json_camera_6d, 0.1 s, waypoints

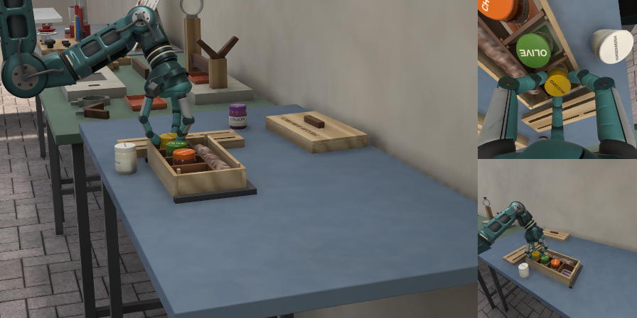R -145 -48 1691, 2 96 29, -73 -18 66, 38, tips 0 -27 152, 24 14 152, -24 14 152. Base. Camera 491, -2 -96 -28
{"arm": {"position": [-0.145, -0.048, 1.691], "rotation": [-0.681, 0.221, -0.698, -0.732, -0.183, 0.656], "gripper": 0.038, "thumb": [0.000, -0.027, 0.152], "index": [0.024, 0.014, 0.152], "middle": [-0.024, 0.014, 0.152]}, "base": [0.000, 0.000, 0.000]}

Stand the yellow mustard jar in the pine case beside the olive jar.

{"arm": {"position": [-0.146, -0.048, 1.691], "rotation": [-0.677, 0.218, -0.703, -0.736, -0.186, 0.652], "gripper": 0.041, "thumb": [0.000, -0.029, 0.152], "index": [0.025, 0.014, 0.152], "middle": [-0.025, 0.014, 0.152]}, "base": [0.000, 0.000, 0.000]}
